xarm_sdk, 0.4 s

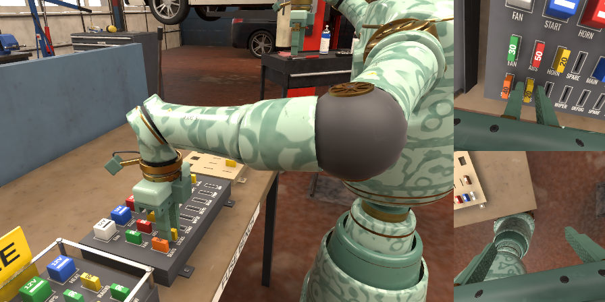R 331 -242 300, 0 0 -100, 0 -100 0, 110. L 430 473 58, -1 0 -100, 0 -100 0, 20. Base. Camera 172 838 427, 33 -84 -43, -93 -36 -1
right.set_servo_cartesian([330.7, -241.6, 300.0, -180.0, 0.1, 0.0])
right.set_gripper_position(850)
left.set_servo_cartesian([429.7, 472.6, 57.7, 179.9, 0.4, 0.0])
left.set_gripper_position(152)
base.move(0.0, 0.0, 0.0)

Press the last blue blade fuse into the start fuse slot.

right.set_servo_cartesian([330.6, -241.5, 299.9, -180.0, 0.1, 0.0])
left.set_servo_cartesian([429.8, 470.7, 80.2, 179.8, 0.4, 0.0])
